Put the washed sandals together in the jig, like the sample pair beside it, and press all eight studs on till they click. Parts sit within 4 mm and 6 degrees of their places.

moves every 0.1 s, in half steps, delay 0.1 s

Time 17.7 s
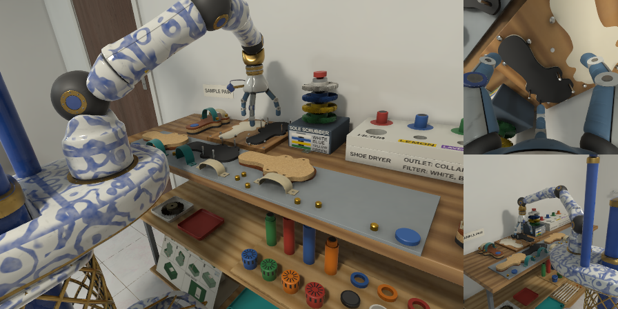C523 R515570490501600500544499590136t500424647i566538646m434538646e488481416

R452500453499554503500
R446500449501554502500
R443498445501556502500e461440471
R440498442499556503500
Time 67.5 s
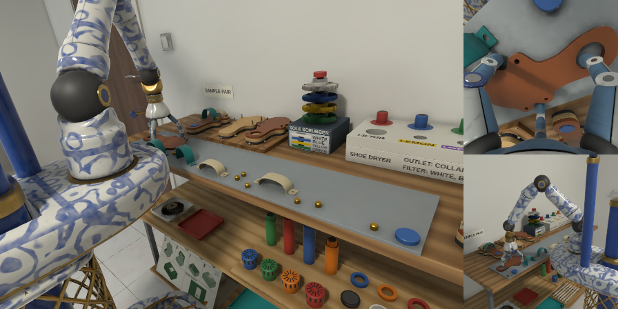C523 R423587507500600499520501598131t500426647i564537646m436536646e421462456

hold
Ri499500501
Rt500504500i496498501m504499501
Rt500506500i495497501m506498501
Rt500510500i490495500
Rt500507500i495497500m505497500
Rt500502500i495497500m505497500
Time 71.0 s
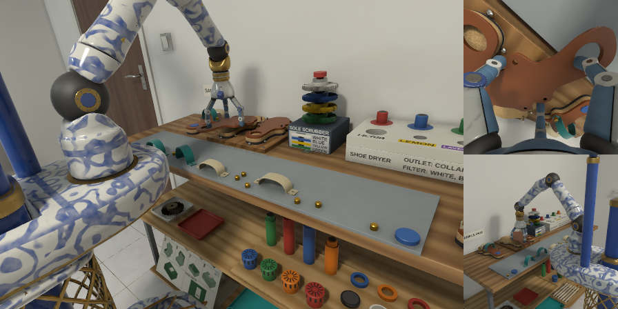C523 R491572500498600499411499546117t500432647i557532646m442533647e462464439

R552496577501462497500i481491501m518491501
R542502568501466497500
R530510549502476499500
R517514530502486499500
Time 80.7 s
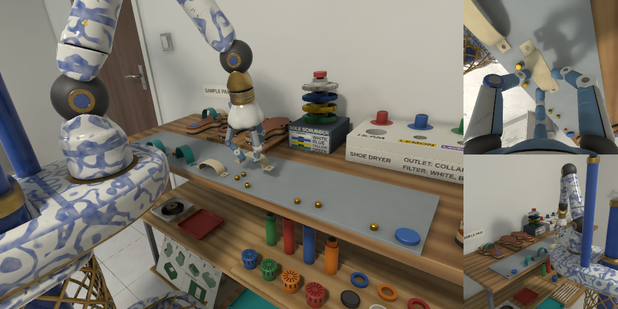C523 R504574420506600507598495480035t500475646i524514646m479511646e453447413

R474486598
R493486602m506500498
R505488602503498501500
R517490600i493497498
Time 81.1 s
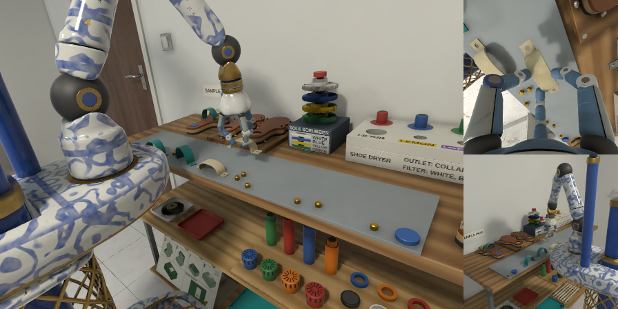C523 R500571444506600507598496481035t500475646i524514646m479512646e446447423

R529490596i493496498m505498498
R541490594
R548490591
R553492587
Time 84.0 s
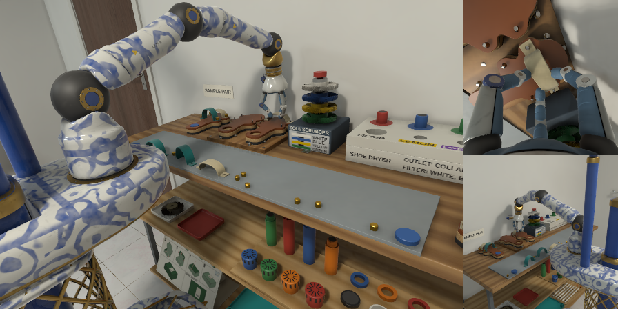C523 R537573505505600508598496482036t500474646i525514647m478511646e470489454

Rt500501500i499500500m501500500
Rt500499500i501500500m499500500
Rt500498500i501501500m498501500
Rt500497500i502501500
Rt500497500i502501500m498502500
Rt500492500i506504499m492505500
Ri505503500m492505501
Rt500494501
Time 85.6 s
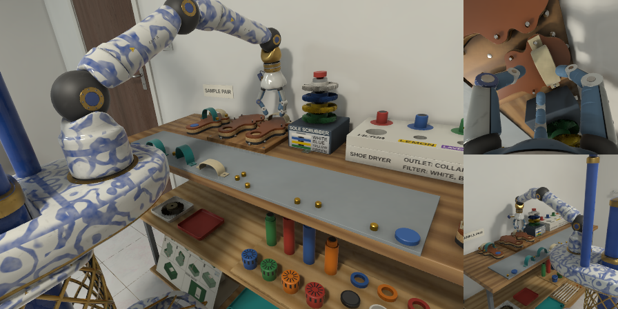C523 R534568502504600509600496498057t500463647i532518647m468518646e468481451

R466492457500448500500
R464496455498446501500
R463498454498444501500
R464500455500444500500
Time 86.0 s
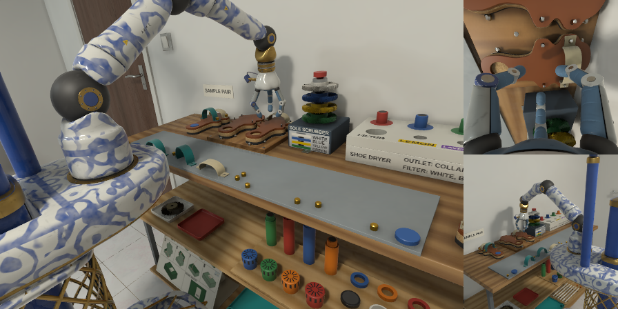C523 R526567492501600510592495538057t500463647i532518647m468518646e465470444

R464500455500444500500
R464500455498444501500
R464498455498446501500
R465498455498446501500
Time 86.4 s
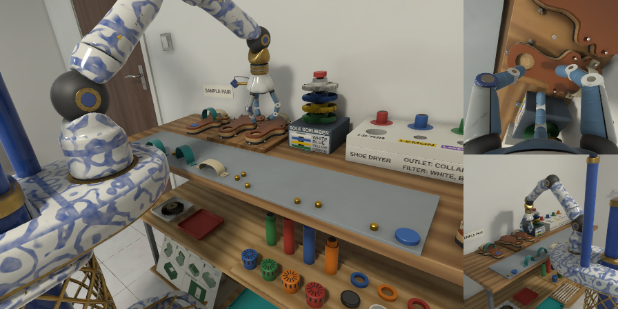C523 R518567482497599510568495573057t500463647i532518647m468518646e463462435

R464500455498444501500
R464500457500444500500
R464498455499444503500
R464498455499446503500
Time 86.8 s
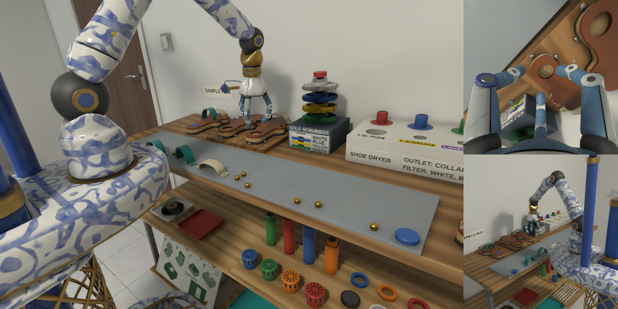C523 R510567472493600507531495595057t500463647i532518647m468518646e462457428

R464500455500446500500
R464500455500444500500
R464500455498444501500
R464500455498446501500
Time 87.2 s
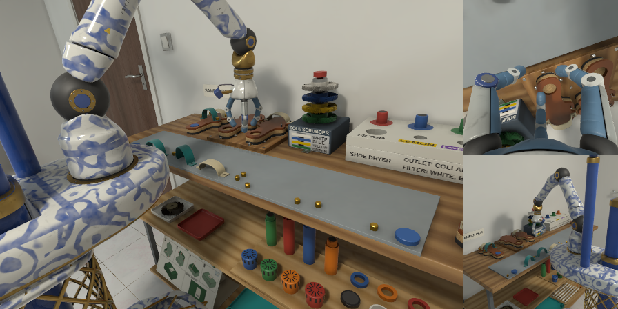C523 R501568462491600504489495599057t500463647i532518647m468518646e459452421

R464500455498446501500
R464500455498444501500
R464500455498444501500
R462498458499446503500
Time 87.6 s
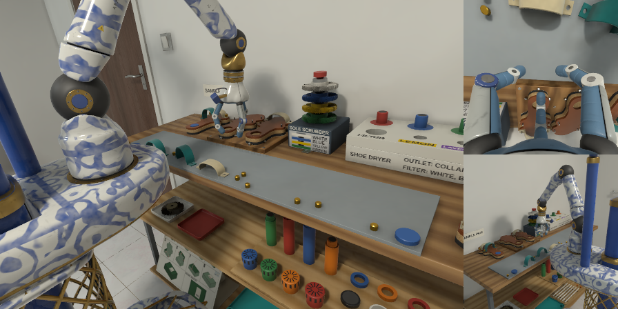C523 R493568451490600500449495586057t500463647i532518647m468518646e454448415

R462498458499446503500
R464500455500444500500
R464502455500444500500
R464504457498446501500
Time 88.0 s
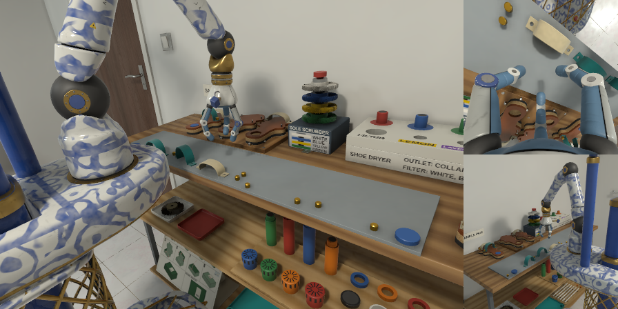C523 R486568443491600496421495561057t500463647i532518647m468518646e450446411

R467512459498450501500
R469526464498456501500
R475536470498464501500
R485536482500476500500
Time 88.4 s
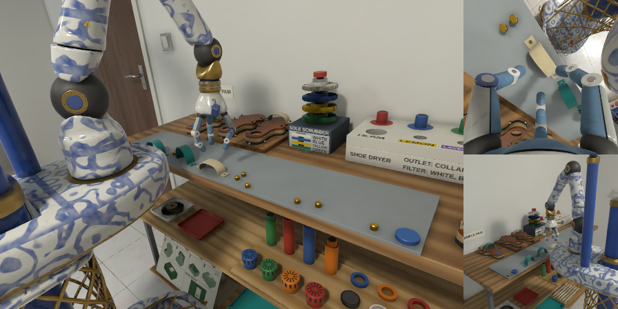C523 R479572434492599492404495529057t500463647i532518647m468518646e447444408

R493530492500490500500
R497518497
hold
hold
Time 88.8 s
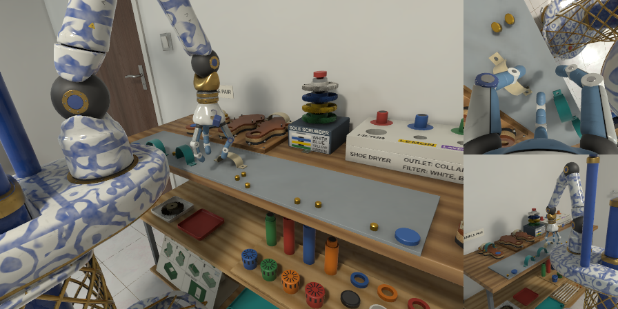C523 R477577432493599492402495521057t500463647i532518647m468518646e451445409

hold
hold
R509498508
R520496514
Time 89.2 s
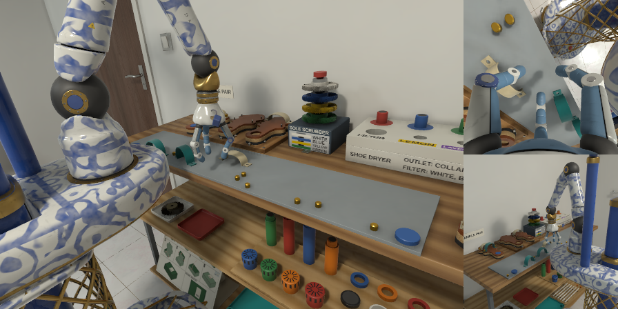C523 R478577433493599492402495521057t500463647i532518647m468518646e451446409

R534496524e513510514
R543494532
R546496535
R545498533
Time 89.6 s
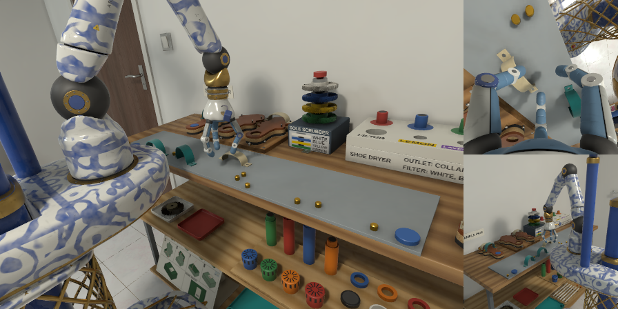C523 R487576439493599492402494521057t500463647i532518647m468518646e455448412

R534504524
R520508514
R509506508
hold
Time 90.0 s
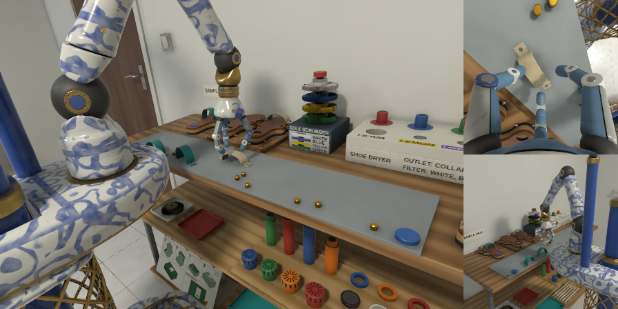C523 R492577443493599491402495521057t500463647i532518647m468518646e459451414

hold
hold
R506496504
R511494509500498500500
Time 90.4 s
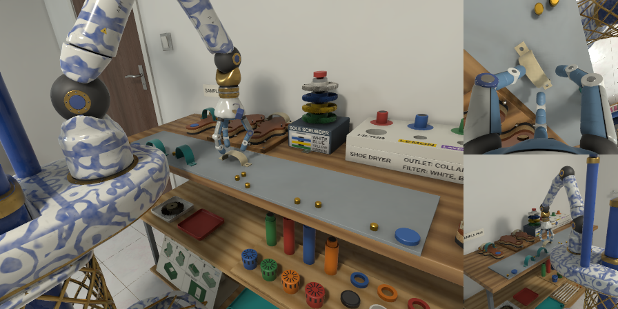C523 R492577444493599492402495521057t500463647i532518647m468518646e460451414

R512498511
R511502509
hold
hold
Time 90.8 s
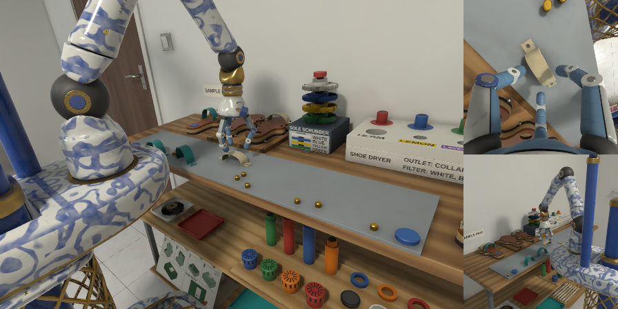C523 R495577445493599491402495520057t500463647i532518647m468518646e461452415

hold
R500510500
R503522501
R503524501
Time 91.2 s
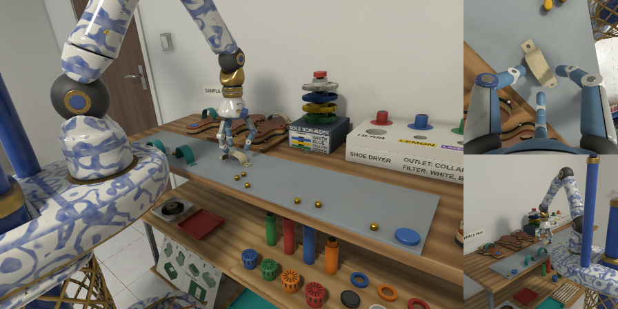C523 R495579445493599491402495521057t500463647i532518647m468518646e463453416

R500518500
R499510498
hold
R500500500
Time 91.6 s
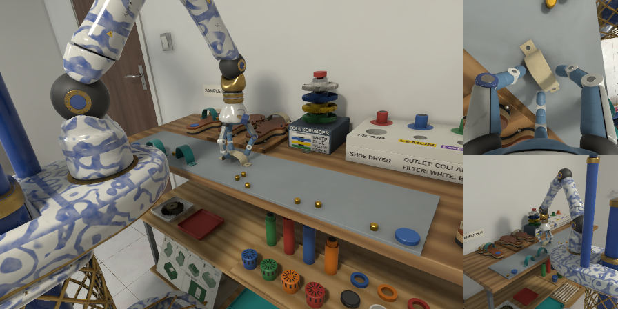C523 R495582445493599491402495520057t500463647i532518647m468518646e464455417

hold
Rt500504500i497499500m502499501
Rt500509500i492496500m507496501
Rt500512500i489494500m510494500
Rt500503499i497498499m503498499
Rt500506498i493496497m507495497
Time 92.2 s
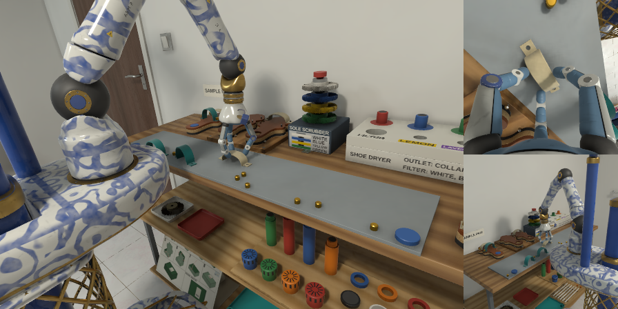C523 R495582445493599492402495520040t500473647i524514647m475514647e464455417

Rt500506498i492495497m507496497
Ri493496498
Ri493496498m505499499
hold
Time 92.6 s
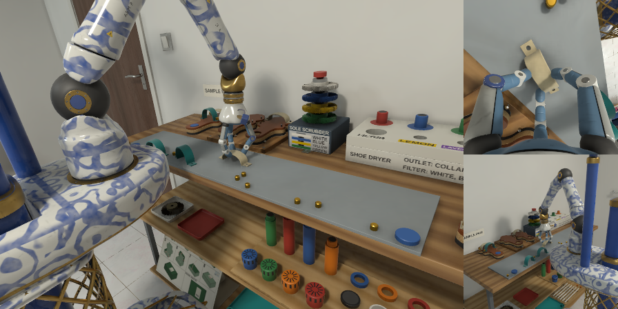C523 R495582445493599492402495520036t500475646i524514646m477512645e464455417

hold
R501486502500504500500
R499472509500510500500i493495498m505500499
R498472520500524500500
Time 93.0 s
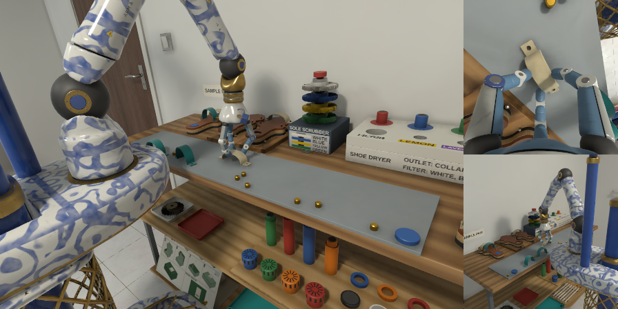C523 R495580446493599492403495523036t500475646i523514646m477512646e462453416

R498478530500538500500
R496484537500548500500
R494488544500556500500
R494490544500558500500
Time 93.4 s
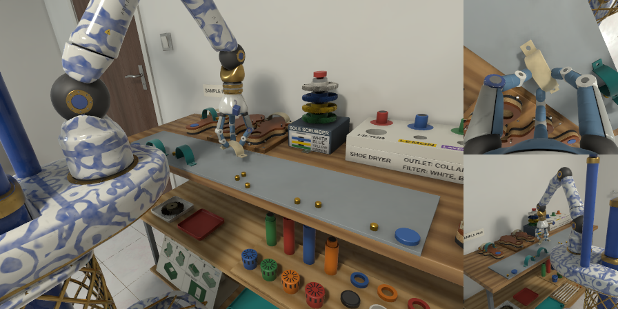C523 R494575453491599494414495551036t500475646i524514647m478513646e460453420

R497490546502558499500
R497492546502558499500
R497492547501558502500
R499492547501558502500
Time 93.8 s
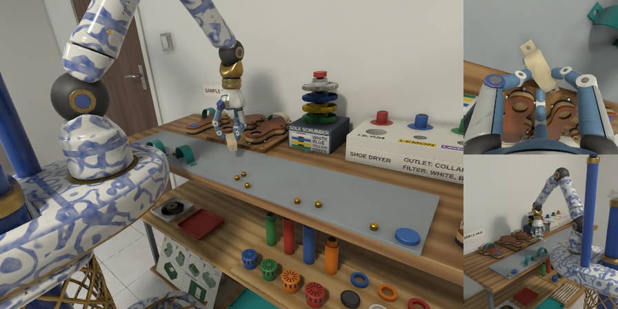C523 R493574463490599499445496584036t500475646i524514647m478513646e458454425

R501492546500556500500
R502492548500558500500
R502492550502558499500
R504492549502558499500
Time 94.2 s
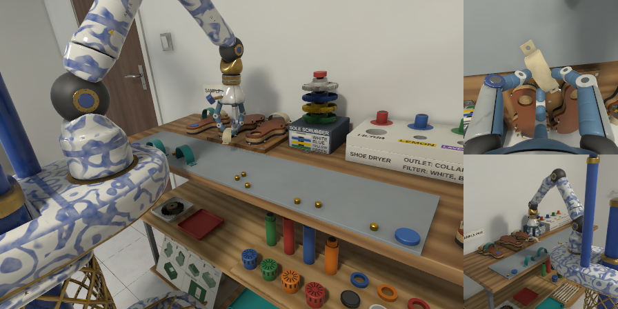C523 R493572473490599502482496598036t500475646i524514647m478513646e457455429

R507492551500558500500t500503499i493494497m505501499
R509492552500558500500
R511492551500558500500
R512492553500558500500i493496497m504497498
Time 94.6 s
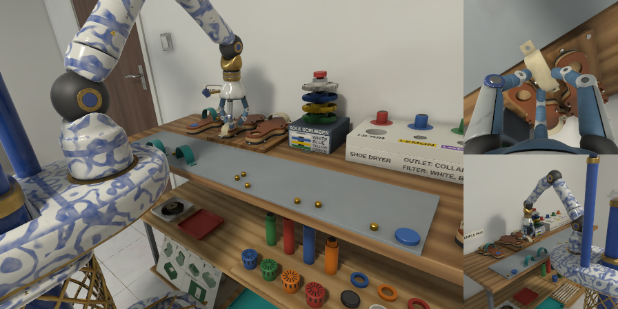C523 R495570486492600506531496595036t500475646i524513647m478513646e455458437

R515492556500558500500
R517492556500558500500
R521490556500558500500
R524492557502558499500
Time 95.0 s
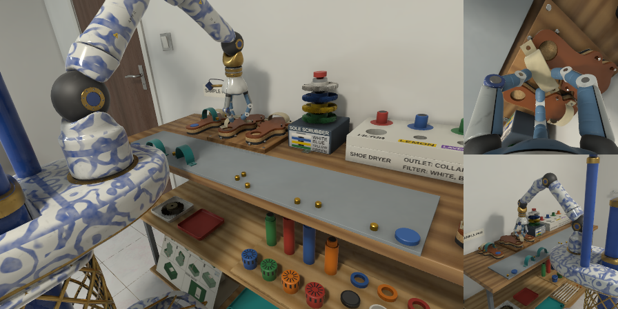C523 R499568498495600508570497572035t500475646i524514646m478512645e453463445

R525492559501558497500
R527492560500558500500
R527492560500556500500
R527494560500556500500m505500499
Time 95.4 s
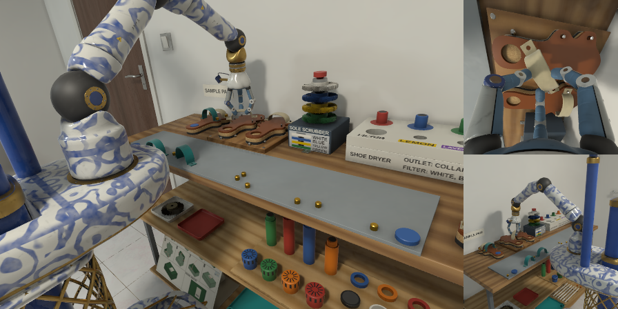C523 R504567510499600509592497540035t500475646i524514646m478512645e453469452

R525496559502556499500
R523500554502550499500
R521504543500544500500
R515510533500532500500
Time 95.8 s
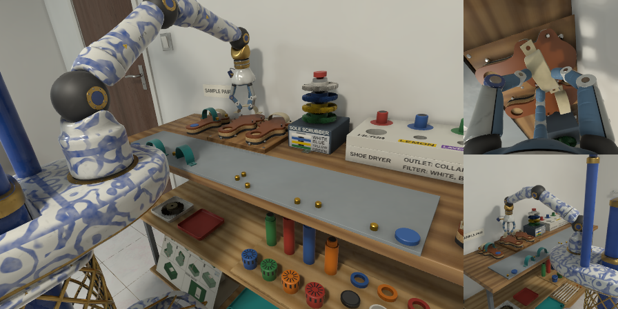C523 R510566524503600507600498495036t500475646i524514646m478512646e455484463

R509514520502520499500
R505510509
hold
hold
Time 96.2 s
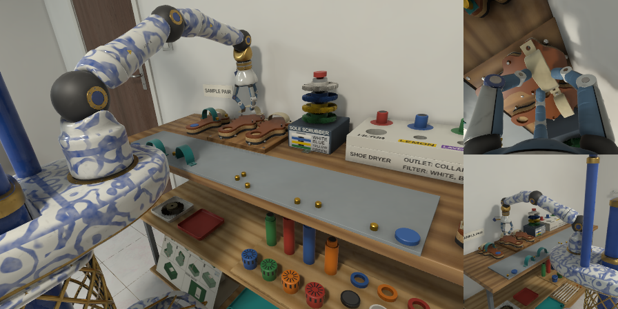C523 R512568528504600507598497482036t500475646i524514646m478512646e456489464

hold
R499504498499502498500
R499510498i494495498
R500512500499502498500
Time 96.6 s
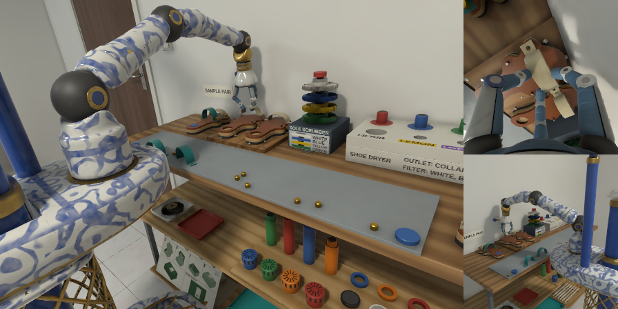C523 R512569528505600507598497481036t500475646i524514646m478512646e456488465

R500514500
R500514500
R500514500i493496498m504498499
hold
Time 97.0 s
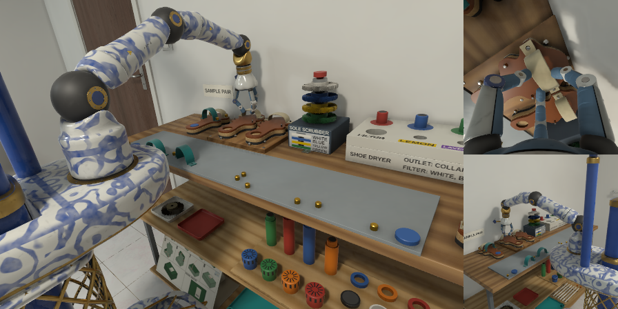C523 R512573528505600507598496481036t500475646i524513646m478512646e456490465

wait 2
Rt500503499i495497498m503499499
Rt500501500i498499500m501500500
Rt500499500i501500500m499500500
Rt500498500i501500500m499501500
Rt500498500i502501500m498501500
Rt500498500i502501500m498502500
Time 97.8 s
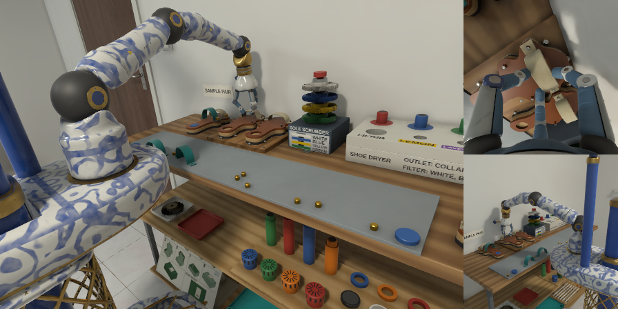C523 R512573528505600507598496481040t500473646i526515647m476512646e456490465

Rt500494500i505503500m495503500
R500500500t500492500i505503499m493505500
Rt500493500i504503500
Rm496503501
hold
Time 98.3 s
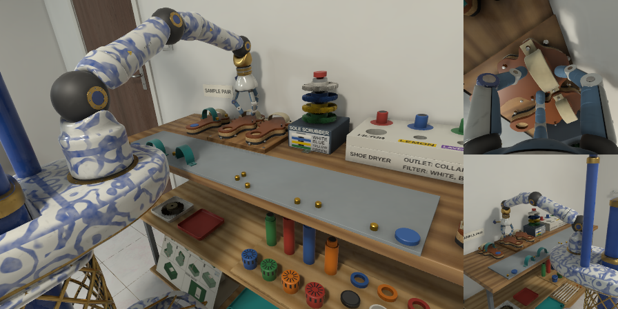C523 R512573528505600507598496481054t500465646i531518647m470517646e456490465

hold
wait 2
R501486496t500505500i495497500m506497500
R500474487t500511500i490494500m510494500
R498472465500498500500t500512500i489494500m511494500
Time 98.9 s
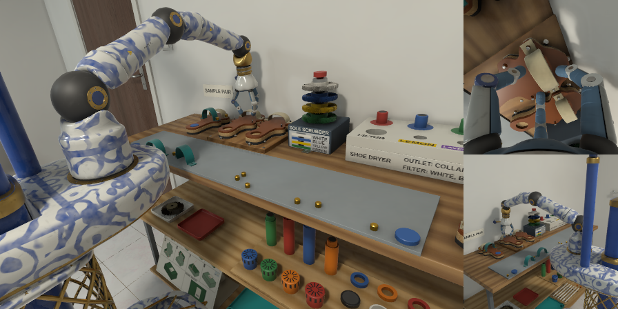C523 R512571527505600507598496481051t500467646i529517647m471516647e455487464

R500476439498496501500t500501500i497498499m503499499
R501484415t500503499i495497498m505497498
R500490403498496501500t500504500i497498500m503498500
R501494398t500504499i496498499m504498499
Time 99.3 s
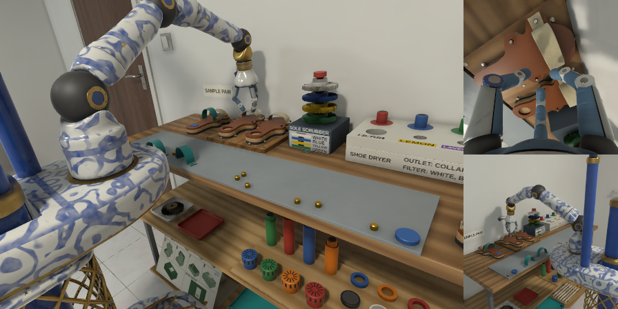C523 R512567512505600507598496483033t500474646i521512646m479512646e452473456

R500498396496496501500
R502500396497494503500t500499500i501500500m500501500e495456460
R503500398497496503500t500502500i498499500m502499500e496462459
R505500399496496501500
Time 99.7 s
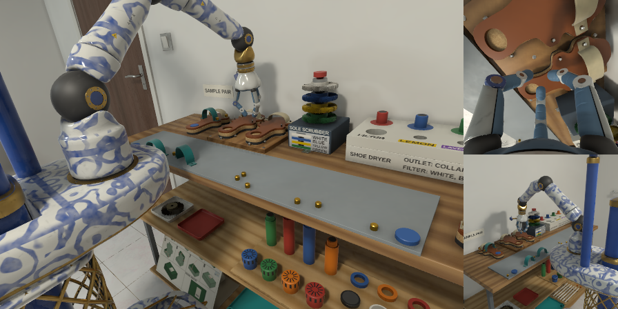C523 R512566489504600506599497487028t500477646i519511646m482511646e451462446

R507498398496496501500
R507498398496496501500t500499501i501500501m499500501
R509500397496496501500t500501500i499499500m501499500
R512500399498496501500t500500501i502501501m498501501
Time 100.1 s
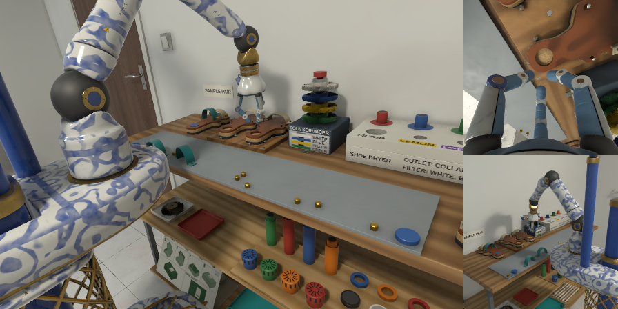C523 R514566467503600505599497490025t500478646i518510646m483510646e452455435

R512500399499496503500
R514498400497494503500
R516500399496494501500
R519500401496496501500
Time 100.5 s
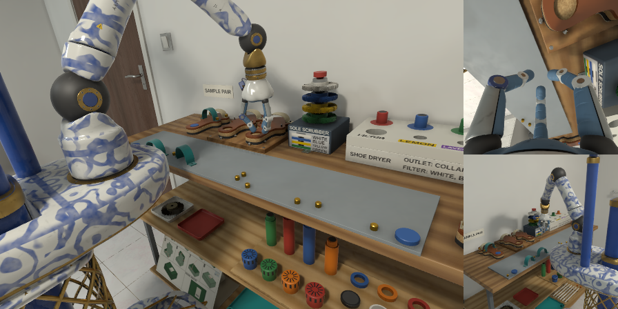C523 R517566444502600504600498494027t500479647i519511647m481511647e455452426

R521500400496496501500
R525500400498496501500
R528500402498496501500
R530500403496496501500
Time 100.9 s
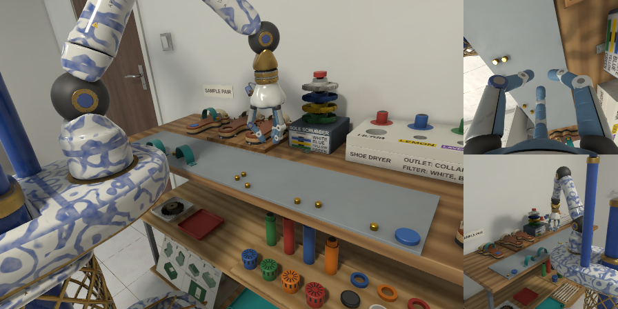C523 R522566422501600503600499497027t500479647i519511647m481511647e459452417

R533500404496496501500
R535500404498496501500
R536500403498494501500
R537504405
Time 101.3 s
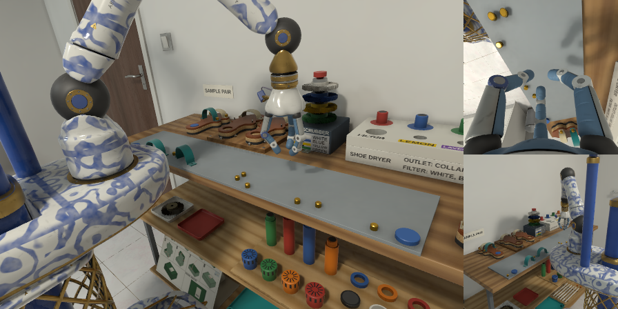C523 R529567400500600502600500501027t500479647i519511647m481511647e467455410

R535508410497496499500
R531520418497496499500
R528536429498496501500
R522550446
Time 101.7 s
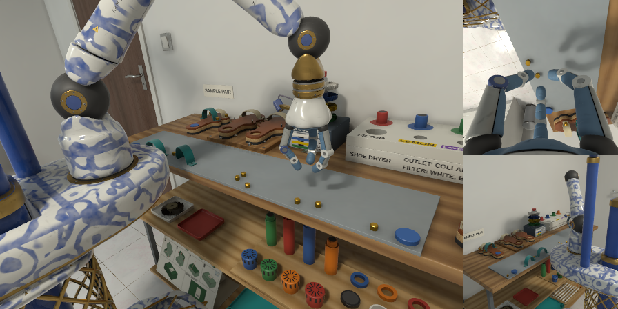C523 R536570381499600501600501504027t500479647i519511647m481511647e476461402

R513556464497498499500
R507546483
R502534495
R500518500
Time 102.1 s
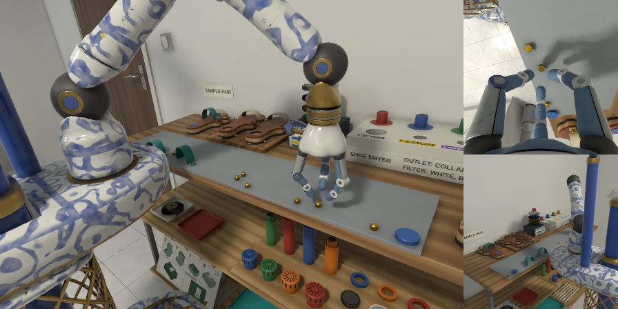C523 R539581374499600500600501506027t500479647i519511647m481511647e482468399

hold
hold
hold
R500510500
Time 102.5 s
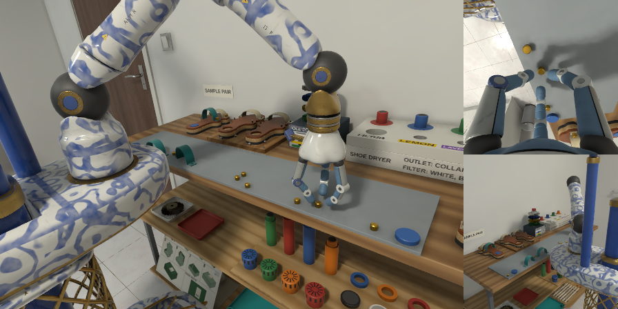C523 R539582374499600500600501506027t500479647i519511647m481511647e482468399

R500520500
R500520500
R500516500
hold
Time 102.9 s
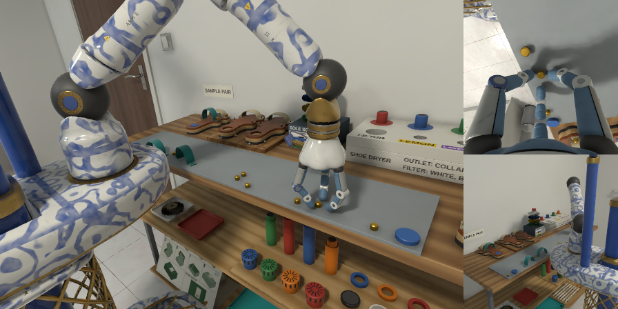C523 R539586375499600500600501506027t500479647i519511647m481511647e484470399

R500504500
hold
hold
Rt500499500
hold
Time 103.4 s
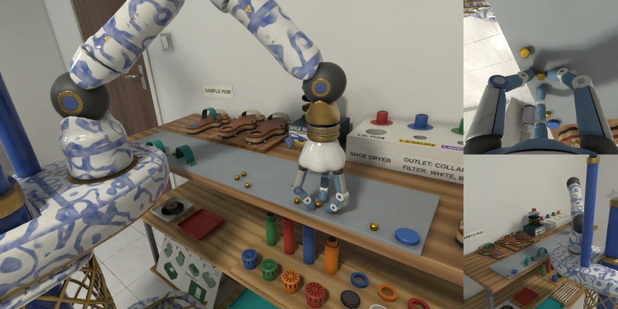C523 R539587375499600500600501506027t500479647i519511647m481511647e484470399

Rt500502500i498499500m502499500
Rt500505500i496498500m504497500
Rt500505500m504497500
Rt500505500i496497500m505497500
